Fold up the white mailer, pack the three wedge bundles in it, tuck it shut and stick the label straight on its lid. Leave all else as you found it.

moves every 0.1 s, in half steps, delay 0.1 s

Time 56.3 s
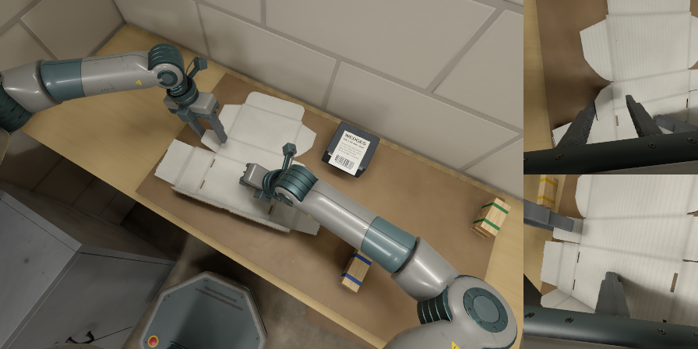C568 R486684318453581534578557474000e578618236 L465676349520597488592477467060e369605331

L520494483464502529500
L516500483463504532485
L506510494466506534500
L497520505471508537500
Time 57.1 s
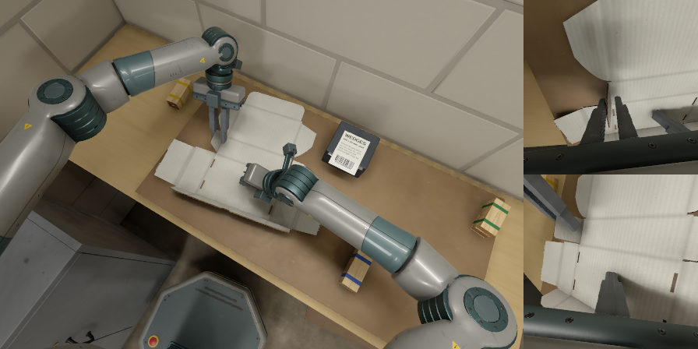C568 R486684318452581534578557474000e578618236 L468679349486589456594498466005e407607328

hold
hold
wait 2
L491500500504498502504
L491496495507498499500
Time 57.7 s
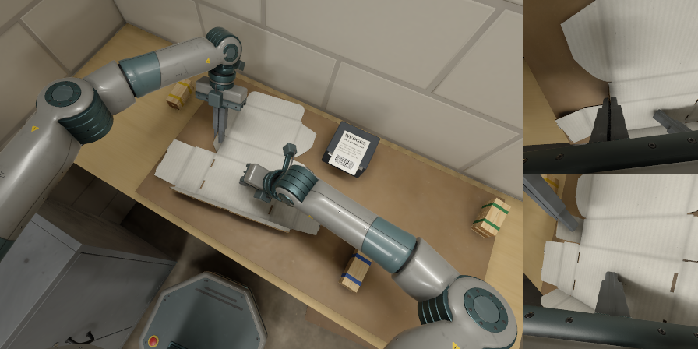C568 R486684318452581534578557474000e578618236 L468679349484589456594499465002e411608327

L487490486515498497500
L485482476522498493500
L481480467525498491500e409470522
L481478458526500489500e409464518
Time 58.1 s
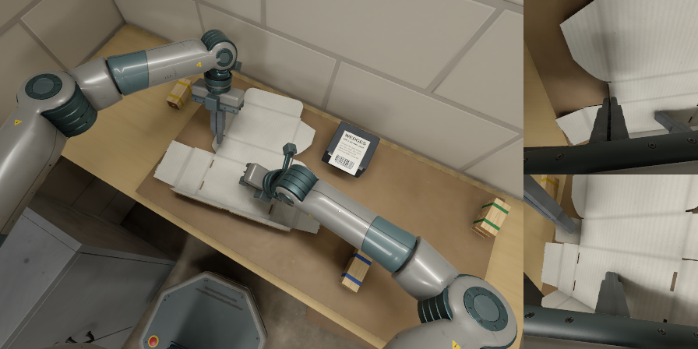C568 R485684318452581534578557474000e578618236 L466678347487593465594501466002e403606329

L482480452530502486500
L482484448535502485500
L486492450546504481504
L487500452557504478500
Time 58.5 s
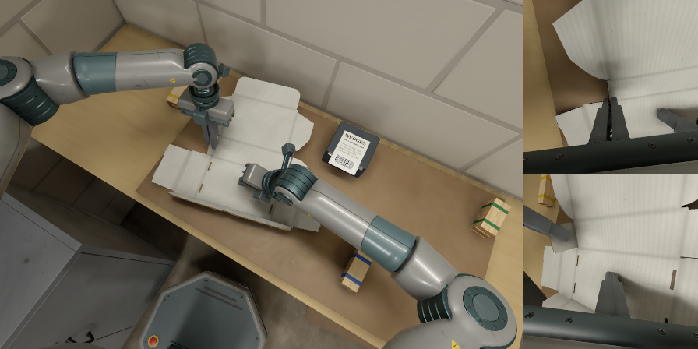C568 R485684317452581533578557474000e578618236 L463675341495599489594501467003e384598332

L488508455569504473500
L488518455574504471500
L488526458577506470500
L491534461577506470500
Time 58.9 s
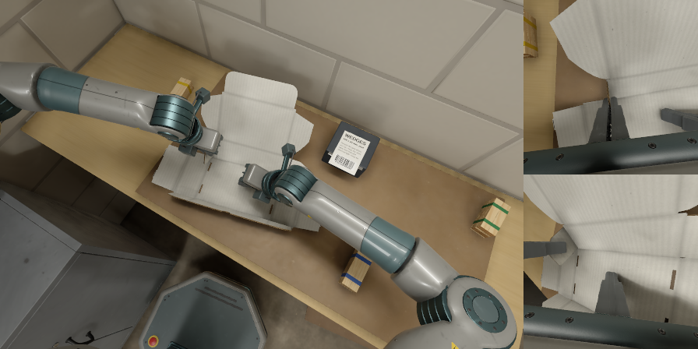C568 R485684317452581533578557474000e578618237 L461675337507596526595501468003e375595332

L493536467571506472500
L496536473563506475500
L500532479551504480500
L501528485540502485500
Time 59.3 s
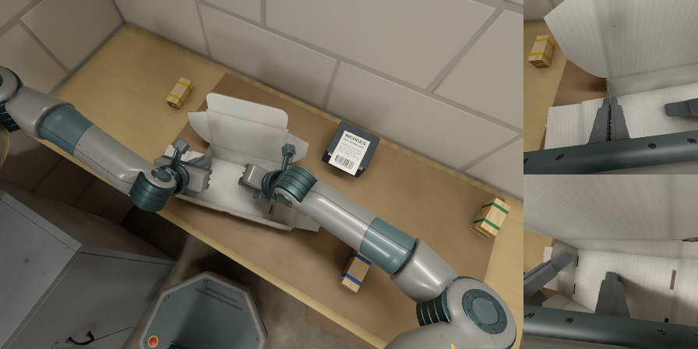C568 R485684317452581534578557474000e578618237 L460679332522573565594500467003e376606332

L503520490526502489500
hold
hold
hold
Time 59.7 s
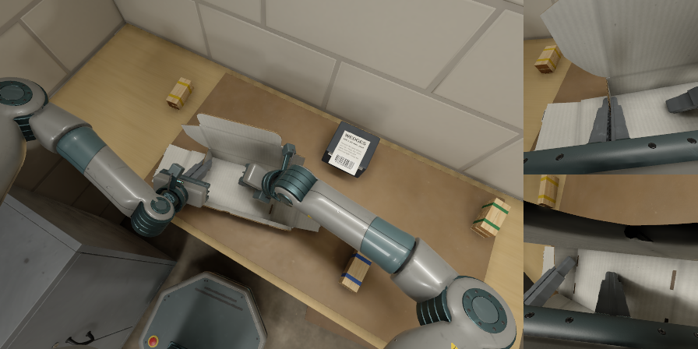C568 R485684317452581533578557474000e578618237 L460680331525564572594501467003e379611331

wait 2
L502516496
L502520496
L502524496
R503510504 L502526496496502500500
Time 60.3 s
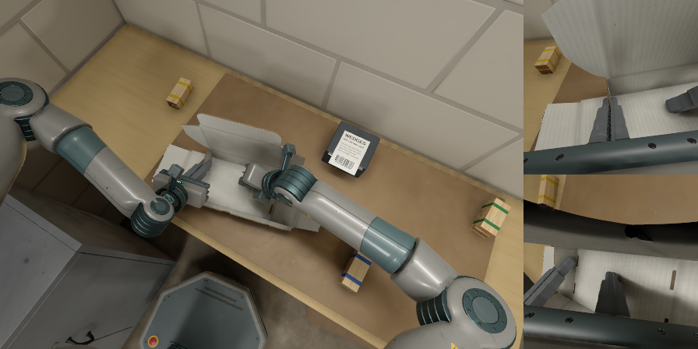C568 R485684317452581534578557474000e578618237 L460680331525563573594500467003e379612331

R504492500 L503526495
R507466499
R505426498503502495500
R496390498506504492500e506434510 L502514496497504501500
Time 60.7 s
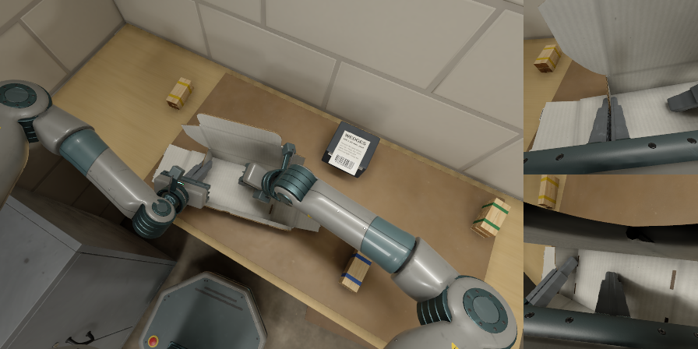C568 R485683317452581534578557473000e578617237 L460682331525564573595500467003e379613331

R469378508512508486500e490422536
R442382524519512481500
R420394537525516475500
R408402546528518472500
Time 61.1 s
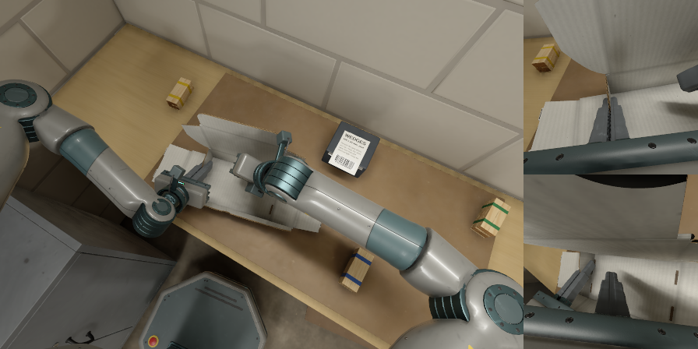C568 R481663319461582541581552474000e575604245 L460682331525564572594501467002e379613331

R401406550530520468500
R408412551529518470500
R444434554523514478500
R487460559
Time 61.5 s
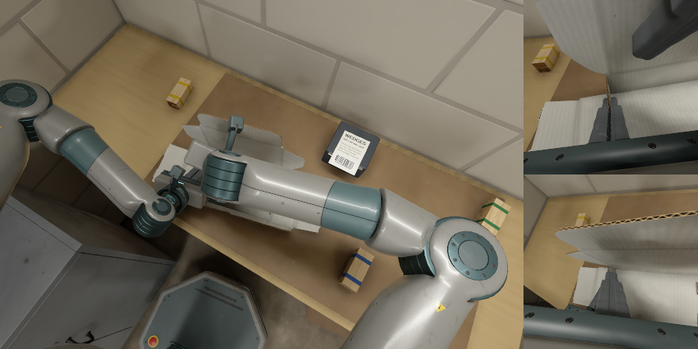C568 R466649327479579557586542473000e558594262 L460682331525564572594500466002e379613331

R531486570
R553500580
R564516584
R560524575
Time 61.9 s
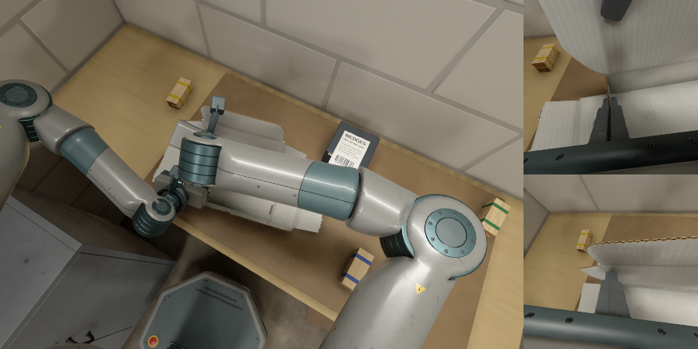C568 R469646339483578561587541472000e558593262 L460682331526564572594500466002e379613331

R542512527
R527492471
R534488418e550486452
R553496390e569494430
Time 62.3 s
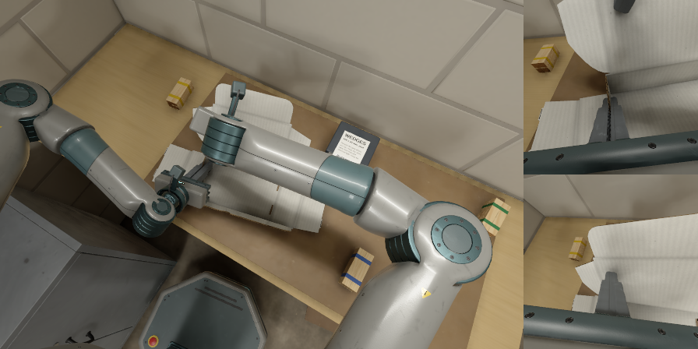C568 R475647342483578561587541473000e562594259 L460682331526564572594500466002e379613331

R576510377e585502407
R590516378
R604524392
R617530408
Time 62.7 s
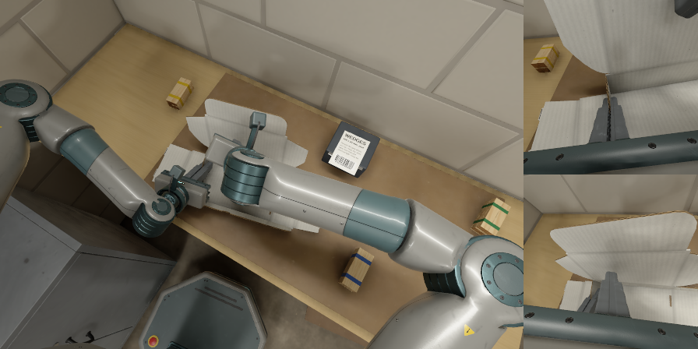C568 R485648326483577561587541472000e573594247 L460682331526564572594500466002e379613331

R630536429496498503500
R635540445493496505500
R631546463485490512500e560504364
R624546480475482521500e543498389
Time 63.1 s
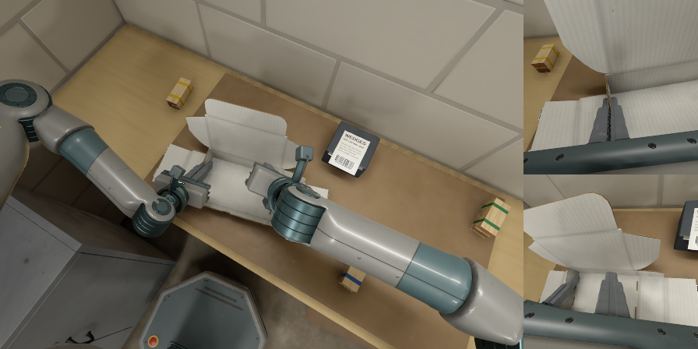C568 R505653314482578560587541473000e587598225 L460682331526564572594500466002e379613331

R610542497468478531500e525510427
R597536508465474536500e508534472
R583532514463472539500e494558511
R567536524463472539500e481570544
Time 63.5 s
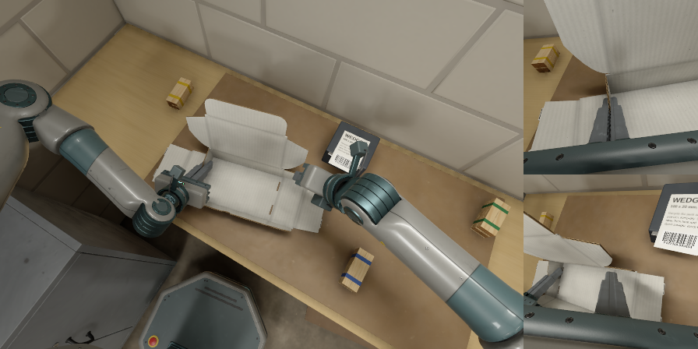C568 R524661312465583544584549474000e592599210 L460682331526564573594500466002e379613331

R550548538467472537500
R530556545476478528500
R510556546
R497542535
